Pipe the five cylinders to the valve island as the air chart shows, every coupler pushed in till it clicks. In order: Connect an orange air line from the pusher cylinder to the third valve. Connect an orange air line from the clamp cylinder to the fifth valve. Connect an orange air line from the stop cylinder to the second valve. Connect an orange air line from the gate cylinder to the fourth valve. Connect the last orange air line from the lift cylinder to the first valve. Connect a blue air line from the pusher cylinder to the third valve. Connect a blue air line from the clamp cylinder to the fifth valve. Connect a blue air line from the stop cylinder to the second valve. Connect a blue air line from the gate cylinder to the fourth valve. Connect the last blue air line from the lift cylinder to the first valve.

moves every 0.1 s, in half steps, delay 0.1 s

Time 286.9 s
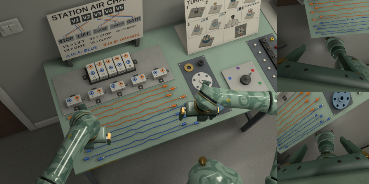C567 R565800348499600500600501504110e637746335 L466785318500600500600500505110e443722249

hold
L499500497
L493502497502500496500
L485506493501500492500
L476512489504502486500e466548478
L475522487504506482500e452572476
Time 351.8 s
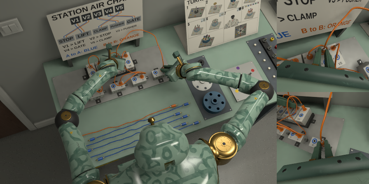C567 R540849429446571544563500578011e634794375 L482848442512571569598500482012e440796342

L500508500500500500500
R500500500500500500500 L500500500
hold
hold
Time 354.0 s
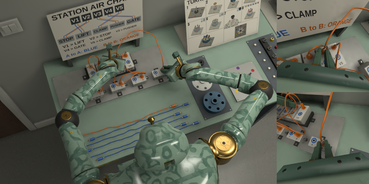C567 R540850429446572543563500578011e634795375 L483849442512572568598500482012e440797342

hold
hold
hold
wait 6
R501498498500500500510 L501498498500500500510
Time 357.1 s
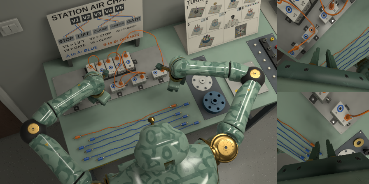C567 R549845400499600501519499598021e619780384 L464840378499600501577501436022e417773324

R505506453497468445500 L447522415463534541500
R505506455499468446500 L446522417465534542500
R506504457503468448500 L447520420468534544500
R504506463506468451500 L451524427473532543500
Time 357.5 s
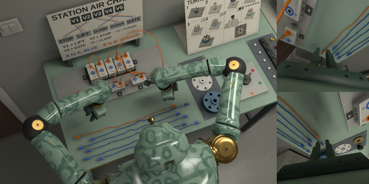C567 R550847390537593503494499600018e598772390 L453845360468592479558501419022e420769326

R503510469507470453500 L456528436475530542500
R503518480508476462500 L465528452480526535500
R502524488506482472500 L476530467487520529500
R500522494504490484500 L488528480493512519500
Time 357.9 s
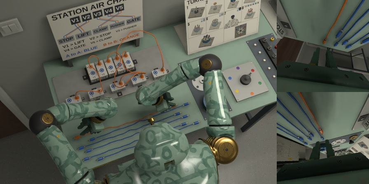C567 R551850383563575519472499596018e574769389 L444851346438575475538500408022e426768331

R501518496503496493500 L495522492
R501514498501498498500 L497512497499502504500
L499506497497500501500
R501502498
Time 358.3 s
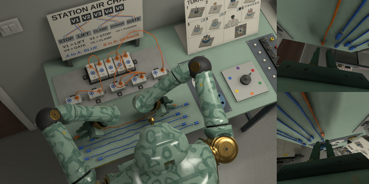C567 R551854383568569524467500595018e567772389 L442856344430568476533500406022e429771335

hold
hold
hold
R516510508
R528522515
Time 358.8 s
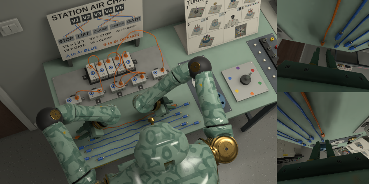C567 R551855382568569524467500595018e567772389 L442856344431568475533499406022e429772335

R521528512e520532510
R507526503
R501518498
R500508500 L501500498
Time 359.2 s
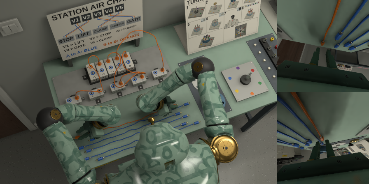C567 R555860385568569523468500595018e571777391 L442856344431568475533500406022e429772335

R497504507
R494502515
R493500519
R491498518
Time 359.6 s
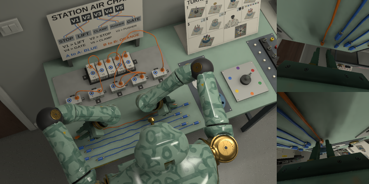C567 R554862387568569523468500595019e571779391 L442856344431568475533500406022e429772335

R489500506
R487502495
R490502492
hold
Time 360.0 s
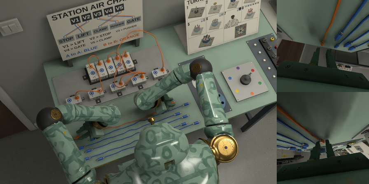C567 R552862388568569523467500595019e569779391 L442856344431568475533500406022e430772335

hold
hold
hold
R500498500500476500500 L493514502502498501500
R498498499500454500500 L486530503502496501500
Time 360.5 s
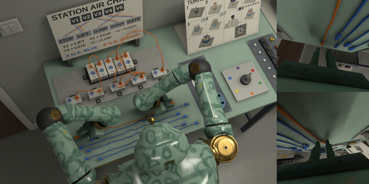C567 R551862388568569524467500595018e568779391 L442856344431568475533500406022e430772335

R497498497500464500500 L489532500
R499500497 L496526499e495528502
R500504500500498500500 L500518500e496522500
R500508500 L500514500
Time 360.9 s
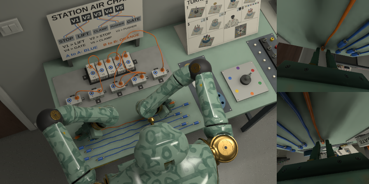C567 R551862388561570538447500585018e569780391 L440862344431567474535500406022e428777335

hold
R501502498500500500481 L501506498501498498478
hold
hold
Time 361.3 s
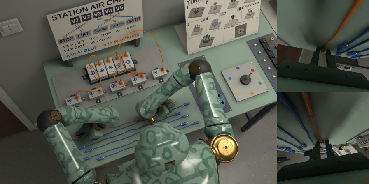C567 R551863388561569539447500585012e569780391 L440864344431567474535500406018e428779335

hold
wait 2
R497492497497502501500 L504494501
R490480494497504503500e506488500 L508482507502498494500
R475464493496510511500 L512464518505492487500
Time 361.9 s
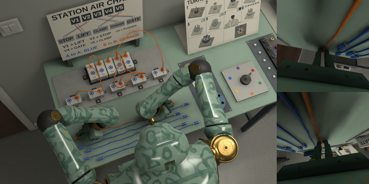C567 R550863387561570538447500585011e569780391 L440863344431568474536500407012e428778335

R462456492490518520500 L518452526510488480500
R445456492486526531500 L518448541515482472500
R433460496483532538500 L516450558518478464500
R423464500483536543500 L514452570522476459500
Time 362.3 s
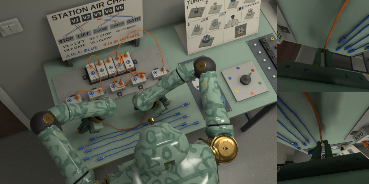C567 R542854386554580526458499591011e573774391 L443854351444579474544501410012e423772330

R416466502487538546500 L513456573527474459500
R413468503490538548500e524514505 L509456576528474459500
R412468505494538549500 L510456579530474460500
R411468509498538551500 L510456581533474464500
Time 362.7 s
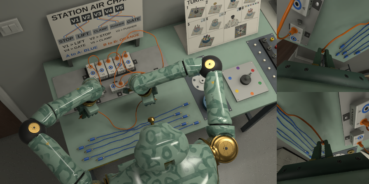C567 R525846386528596505485500599011e578774391 L446845366475595482561501420012e415771323

R410468511501538552500 L509458583534474466500
R408472512504538551500 L510466585536474467500
R407478514507538550500 L508476591538472468500
R404486515511538549500 L505488594542472469500
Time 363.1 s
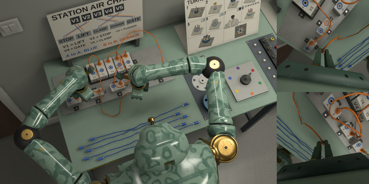C567 R505839389493600502514499599011e581777392 L448836384503600504575501434012e411775319

R404492517516538549500 L504496596543474472500
R406496517520538548500 L505500598544474474500
R407496518523538547500 L505502598544474476500
R414500518523534541500 L505506592540476479500
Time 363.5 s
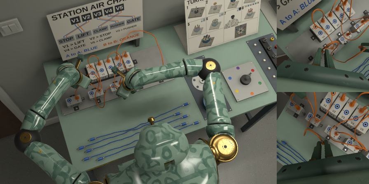C567 R485837393462591518542500591011e577782392 L449835405519591536587501451012e410783319

R423504517521530534500 L504510583536478484500
R437514514516522525500 L504520568528484489500
R453524512512514518500 L506526552520490493500
R470528510507506509500 L508530535512494496500
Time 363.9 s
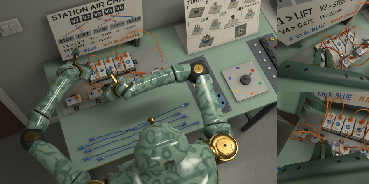C567 R468838397448576539561501579011e567788391 L449837423522577560594501465012e412792322

R482528508 L509528521
R492520505501500503500 L507522509
R495512502 L504512506
R497506501 L505506504
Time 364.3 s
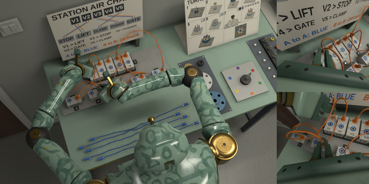C567 R463843399446572543563501578011e563793390 L450843429522573565594501467012e415796325

R498504499
hold
L500500500
R500498500
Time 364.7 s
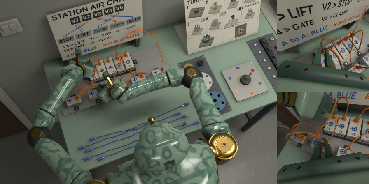C567 R463844399445572543563501578011e563794390 L451844430522573564594501467012e416797325

hold
hold
hold
R501504498 L501502498
R501508498 L501506498
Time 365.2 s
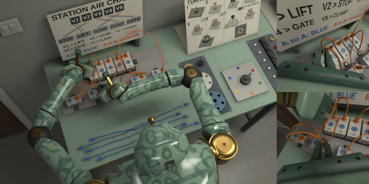C567 R463844399445572543563501578011e563794390 L451844430522573564594501467012e416797326

R501510498 L499510497
R501508498 L498508499
R501508498 L500508500
R501510498 L503510499
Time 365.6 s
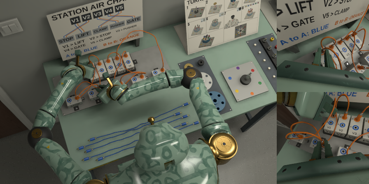C567 R463846399445572543563501578011e563795390 L450846430522573564594501467012e416798325

R501512498 L501512498
R501510498 L501510498
R500508500 L500508500
R500506500499500497500
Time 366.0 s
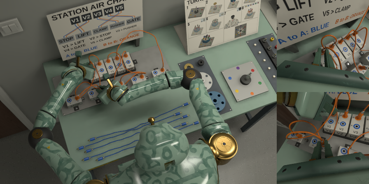C567 R463848399445571544563501578011e563797389 L451848429522573565594501467012e416799325

L500506500
hold
R500506500
R500512500 L500514500
R500520500 L500520500
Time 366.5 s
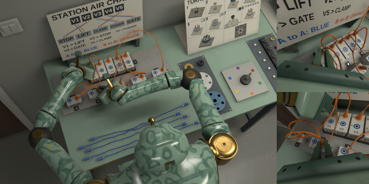C567 R463848399446572544563501578011e562797389 L451848429522573565594501467012e416799325

R500524500 L500524500
R500528500 L500530500
R500526500
R500518500
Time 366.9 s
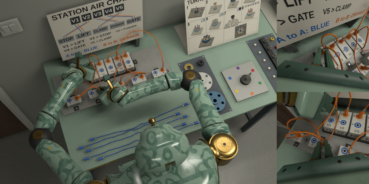C567 R463850399445571545563500577011e562799389 L451850429522572566594501467012e416801325

R500506500 L500508500
R500496500 L500498500e500484504
R500494500 L500494500e500484504
hold
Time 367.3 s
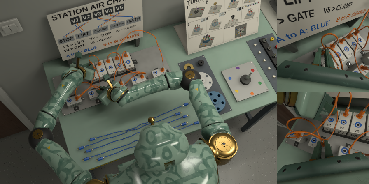C567 R463850399446572543563501578011e562798389 L451850430522573565594501467012e416800325

hold
R501498498500500500500
hold
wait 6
R501498498500500500510 L501494498502500501510
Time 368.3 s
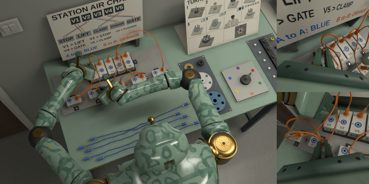C567 R463850399446573543563501578011e562798389 L451850430522574564594501467012e416799326

hold
hold
hold
hold
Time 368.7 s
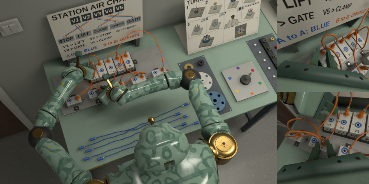C567 R463850399446573543563501578021e562798389 L451848430522573564594501467022e416798326

R503496499 L498500493
R506490496501500503500 L496494483
R510482491 L488482465
R516476487 L481472443
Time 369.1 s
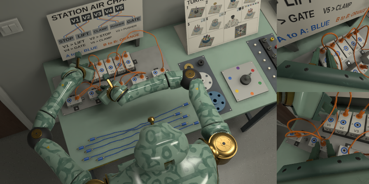C567 R463849399446572543563501578021e563798389 L450848428522573564594501467022e415798324

R524470481499498497500 L474466423497502501500
R537468476496496494500 L471462409493504502500
R551472474490490488500 L469464402485508505500
R565482476485482477500 L469472402475514510500
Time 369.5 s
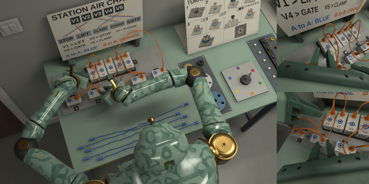C567 R469843395446573541562501579021e568793391 L445842413522575563594501466022e405794312

R583496478482476469500 L471480403466520517500
R598506480476470461500 L472486406458524520500
R607510479477466455500 L478492408455528523500
R612512481477466453500 L486498409453528527500e506456507
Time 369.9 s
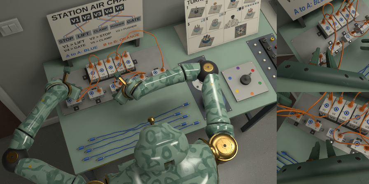C567 R486842390458588523548500588021e579786393 L438837393520589542589502454022e400786302

R613512484481466450500 L500506412454528530500e513456518
R615510484483466449500 L516512418455528532497e520460531
R616510487488466448500 L531520424459528534500e527466542
R618510489490466447500 L543526427460528536500e537466555
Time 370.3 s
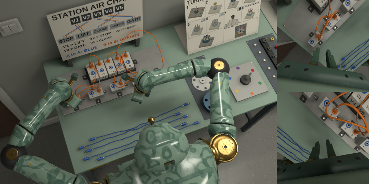C567 R510845387488599504523499597021e588780392 L438837374505599509578501437018e402778305

R617506491493466446500 L547526428462526537500
R616504493497466447500 L548526431463526539500
R616504493501466447500 L548526431465528540500
R615504495506466446500 L547524432467528541500
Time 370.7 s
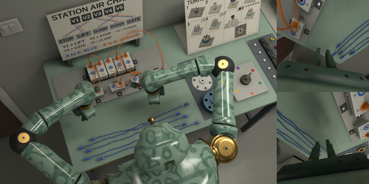C567 R534847385524597502498499600021e590774391 L447843359478596484563502422019e411771317

R608506497507466447500 L543524437471526542500
R599510499510468450500 L539528444475524542500
R579516500509472459500 L529530458479522537500
R558522501508478467500e473512504 L520532469485518528500
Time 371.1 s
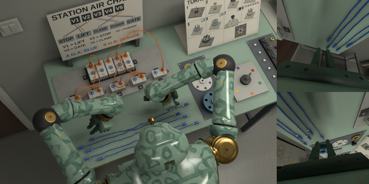C567 R558849385556581517473499596021e588769390 L457849346446579473546501411019e431766334

R536522501507486477500e474522505 L512530481491510518500
R517520500504492489500e483520504 L506524490495504507500
R507514498 L504516495499502502500
R503508497 L501508498
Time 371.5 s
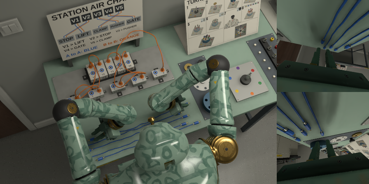C567 R566854385566570528461500592021e584772391 L460855342432568472538500407019e444770342

R501504498 L501502498500500500500
hold
L500500500
hold
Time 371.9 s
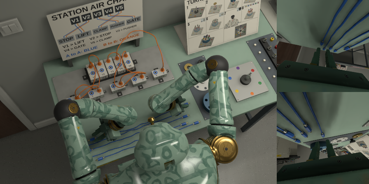C567 R566855385566570528461500592021e584773391 L460856342432568473538500407019e444771342

hold
L498500499
L483510500
L468520499
L475524499
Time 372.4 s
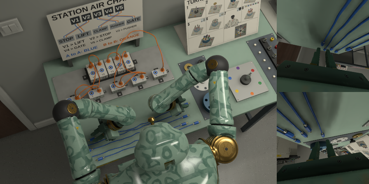C567 R567855385566570528461500592021e584773391 L457858342432568473538500407019e443772342

L492522499
L501516498
L503508499
L498504506
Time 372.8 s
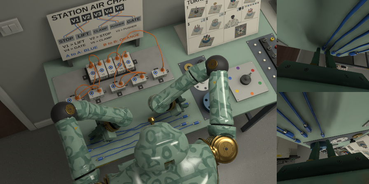C567 R566855385566570528461500592021e584773391 L455862342432568472538500407019e440776342

L495500513
L494498515
L497500514
L505502508
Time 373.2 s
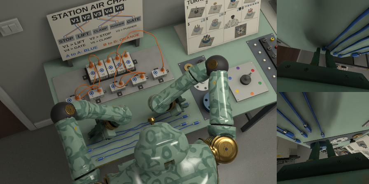C567 R566855385566570528461500592021e584773391 L454862344432568472538500407019e440777342

L514504503e505512504
L513502501e503512503
Le502502501
L501500498
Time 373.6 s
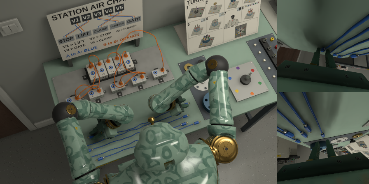C567 R566855385566570528461500592021e584773391 L456863345432568473537500407019e441778342

hold
hold
hold
R506514507501500498500 L501498498500520500500
R511530511 L501498496500536500500
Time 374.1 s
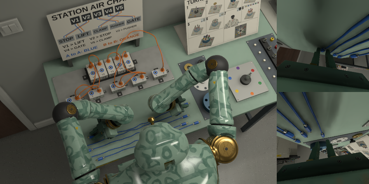C567 R566855385566570528461500592021e584773391 L456863345432568473537500407019e441778343

R508532507 L503500499500528500500
R503526503
R500520500 L500504500500502500500
R501514498 L499508497
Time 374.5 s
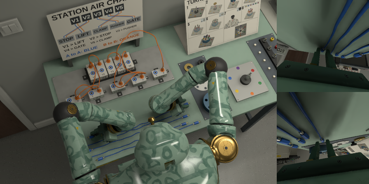C567 R568861387567569528461500592021e584779392 L457863345428568485520500402019e442778343

hold
R501502498500500500479 L501502498500500500481
hold
hold
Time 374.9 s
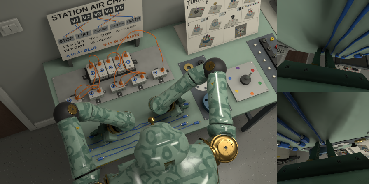C567 R568863387567569528461500592017e584780392 L457864345428568486520500402012e442779343

hold
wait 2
R496492499499502504500 L504492501501498498500
R491480496498506506500 L509480505502496494500
R481466495497512514500 L516464515503492486500
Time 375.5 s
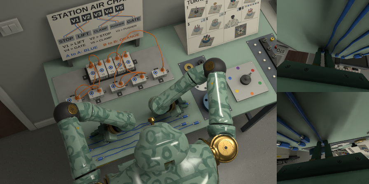C567 R567863387566569528461500592011e584780392 L457863345428568485520500402012e442778343

R470458495494520521500 L520456525506486479500
R459458501492530531500e552480494 L521454540510478469500
R450462507491536539500e560492493 L522456555512474462500
R446466513494540545500e561494491 L521460568518470458500
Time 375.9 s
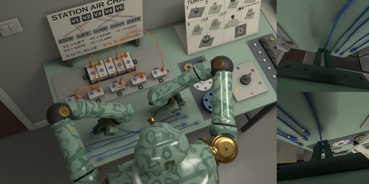C567 R561854386558580516476498597011e591774391 L461855351441579482530501405012e436772339

R442468516497542548500 L521464574521470457500
R440470518498542549500 L519464578523470457500
R438470521503542548500 L519464580527470459500
R437468525509544549500 L518464582528470459500
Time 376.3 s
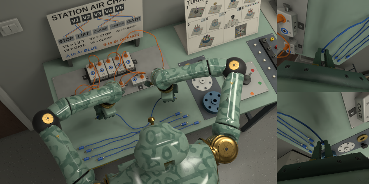C567 R549847390529596499507499600011e602774389 L465847367473595485551501414012e425773332

R437468525512544547500 L518462582530468462500
R438472528517542545500 L519462584533468464500
R437476531520542544500 L516466586536468467500
R436482533524542544500 L515474589538470468500
